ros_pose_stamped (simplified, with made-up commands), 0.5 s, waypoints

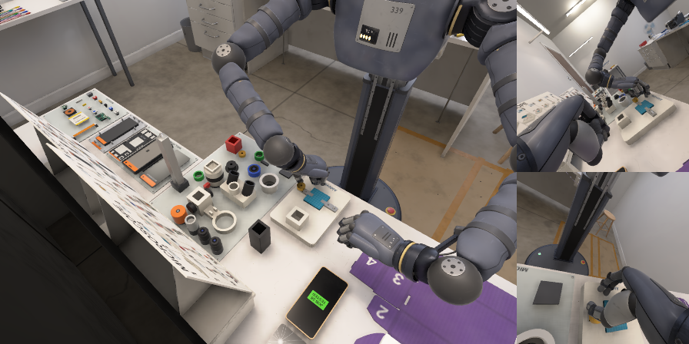R 414 -21 41, -2 -1 -100, -86 51 1, 27, tips 31 30 123, 24 72 125, 7 72 125, -10 40 66, -21 39 59. L 569 165 148, -11 -49 -87, 18 85 -50, 0, tips 21 -44 80, 18 -47 124, 6 -44 74, -10 -40 66, -22 -39 60. Base. Camera 942 233 754, -50 -42 -75, -60 80 -5
right_pose: {position: {x: 0.4140, y: -0.0207, z: 0.0406}, orientation: {x: 0.494, y: -0.869, z: 0.001, w: 0.010}}
right_gripper: {position: 0.0268}
right_thumb: {thumb_x: 0.0306, thumb_y: 0.0302, thumb_z: 0.1227}
right_index: {index_x: 0.0235, index_y: 0.0719, index_z: 0.1255}
right_middle: {middle_x: 0.0066, middle_y: 0.0722, middle_z: 0.1255}
right_ring: {ring_x: -0.0098, ring_y: 0.0399, ring_z: 0.0658}
right_little: {little_x: -0.0214, little_y: 0.0385, little_z: 0.0593}
left_pose: {position: {x: 0.5692, y: 0.1649, z: 0.1484}, orientation: {x: -0.102, y: -0.961, z: 0.256, w: 0.029}}
left_gripper: {position: 0.0000}
left_thumb: {thumb_x: 0.0212, thumb_y: -0.0439, thumb_z: 0.0804}
left_index: {index_x: 0.0176, index_y: -0.0468, index_z: 0.1242}
left_middle: {middle_x: 0.0059, middle_y: -0.0437, middle_z: 0.0743}
left_ring: {ring_x: -0.0097, ring_y: -0.0402, ring_z: 0.0660}
left_little: {little_x: -0.0224, little_y: -0.0389, little_z: 0.0599}
base: {forward: 0.0000, left: 0.0000, turn_left: 0.000}

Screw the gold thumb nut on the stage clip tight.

right_pose: {position: {x: 0.4168, y: -0.0323, z: 0.0406}, orientation: {x: 0.499, y: -0.867, z: 0.000, w: 0.002}}
right_gripper: {position: 0.0384}
right_thumb: {thumb_x: -0.0049, thumb_y: 0.0176, thumb_z: 0.1214}
right_middle: {middle_x: 0.0066, middle_y: 0.0720, middle_z: 0.1255}
right_ring: {ring_x: -0.0098, ring_y: 0.0398, ring_z: 0.0658}
right_little: {little_x: -0.0208, little_y: 0.0386, little_z: 0.0587}
left_pose: {position: {x: 0.5713, y: 0.1673, z: 0.1464}, orientation: {x: -0.102, y: -0.960, z: 0.257, w: 0.030}}
left_thumb: {thumb_x: 0.0217, thumb_y: -0.0446, thumb_z: 0.0811}
left_index: {index_x: 0.0174, index_y: -0.0481, index_z: 0.1250}
left_middle: {middle_x: 0.0059, middle_y: -0.0434, middle_z: 0.0742}
left_ring: {ring_x: -0.0098, ring_y: -0.0403, ring_z: 0.0662}
left_little: {little_x: -0.0222, little_y: -0.0390, little_z: 0.0605}
base: {forward: 0.0000, left: 0.0000, turn_left: 0.001}
